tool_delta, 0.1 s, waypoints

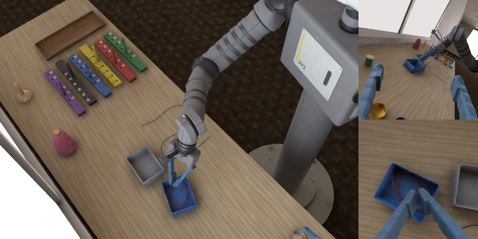R -85 1269 516, -25 90 -34, -81 0 59, 0. L 261 1164 252, -87 7 48, 44 -29 85, 124. Camera 2149, -5 86 51, 100 6 0

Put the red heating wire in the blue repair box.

R494484528500484501500 L500500500
